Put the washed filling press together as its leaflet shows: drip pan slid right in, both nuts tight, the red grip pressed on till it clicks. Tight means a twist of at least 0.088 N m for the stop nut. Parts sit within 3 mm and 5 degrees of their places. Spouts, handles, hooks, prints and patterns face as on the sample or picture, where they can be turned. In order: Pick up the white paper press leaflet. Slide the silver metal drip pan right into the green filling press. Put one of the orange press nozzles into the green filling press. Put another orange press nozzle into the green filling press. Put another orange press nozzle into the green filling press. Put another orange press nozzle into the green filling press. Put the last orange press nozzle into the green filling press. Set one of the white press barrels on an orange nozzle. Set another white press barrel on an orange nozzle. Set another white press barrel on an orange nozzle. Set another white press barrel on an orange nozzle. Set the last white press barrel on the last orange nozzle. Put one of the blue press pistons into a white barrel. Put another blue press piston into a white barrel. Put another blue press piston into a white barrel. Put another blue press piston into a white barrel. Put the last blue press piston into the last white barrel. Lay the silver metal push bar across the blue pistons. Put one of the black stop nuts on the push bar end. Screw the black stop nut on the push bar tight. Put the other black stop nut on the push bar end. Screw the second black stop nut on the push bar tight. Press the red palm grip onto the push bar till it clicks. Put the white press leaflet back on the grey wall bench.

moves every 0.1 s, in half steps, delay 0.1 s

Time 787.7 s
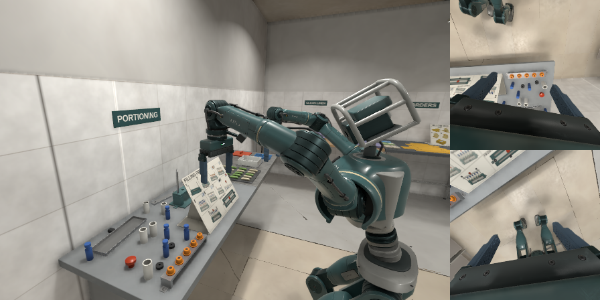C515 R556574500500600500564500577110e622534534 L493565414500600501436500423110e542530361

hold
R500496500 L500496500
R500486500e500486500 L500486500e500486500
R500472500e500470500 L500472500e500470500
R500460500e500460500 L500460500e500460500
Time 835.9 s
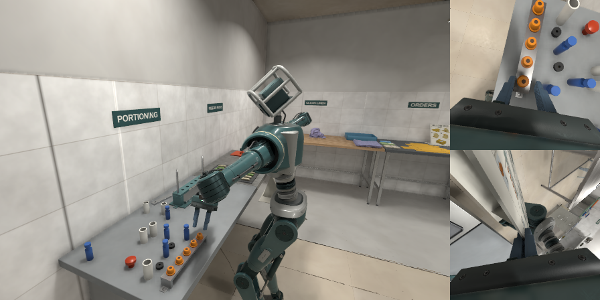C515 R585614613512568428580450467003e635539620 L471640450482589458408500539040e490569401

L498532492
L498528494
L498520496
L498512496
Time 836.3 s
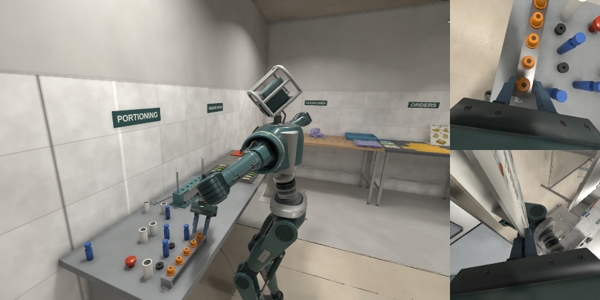C515 R585614613512568428580450467003e635539620 L471646448482589458408500539040e490570402

L500504498500500498500
hold
L500498500500500500478
L500500500
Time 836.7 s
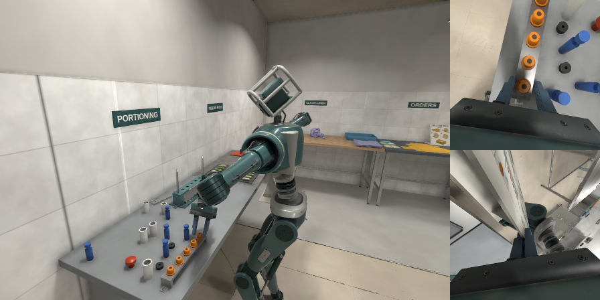C515 R585614613512568428580450467003e635539620 L471647448483589458408500539040e490570402

hold
hold
L500498500
L500488500
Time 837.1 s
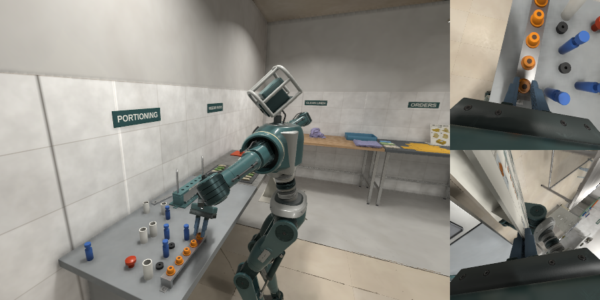C515 R585614613512568428580450467003e635539620 L471647448483589458408500539023e490570402

L500474500
L500462500
L498456504500502500500
L488456516500508500500
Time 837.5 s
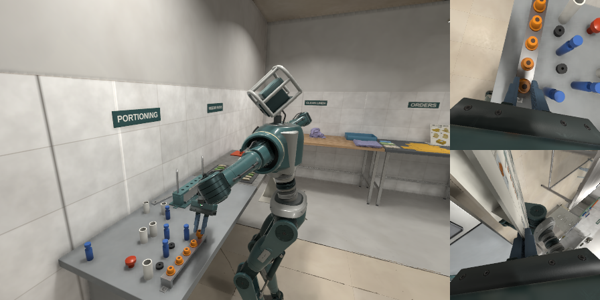C515 R585614613512568428580450467003e635539620 L471640448483589458408500539023e491568400

L477460533500516500500
L468464561500526500500e455504539
L464468587500532500500
L465472601500536500500
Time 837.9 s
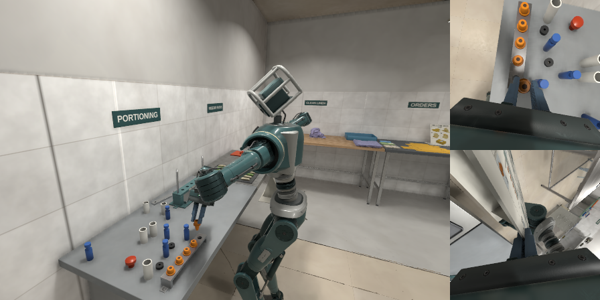C515 R585614613512568428580450467003e635539620 L465632458477589461415500552023e482568408

L469476607500538500500
L473478609500538500500
L475482611500538500500
L477484611500538500500e450490589
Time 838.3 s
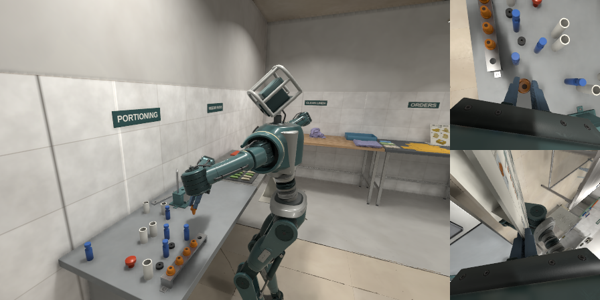C515 R585614613512568428580450467003e635539621 L459627481467589469432501574023e469572426

L479484611502538502500e456474589
L483486612502538502500e464476585
L485488612500538500500e474492589
L485488614500538500500e480494583
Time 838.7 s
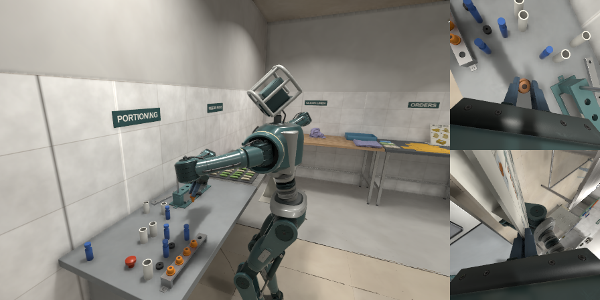C515 R585614613512568428580450467003e635539620 L455624505459589480456500590023e461568446

L487488614502538500500
L489490614502538500500
L491490614502538500500
L493492614502538500500
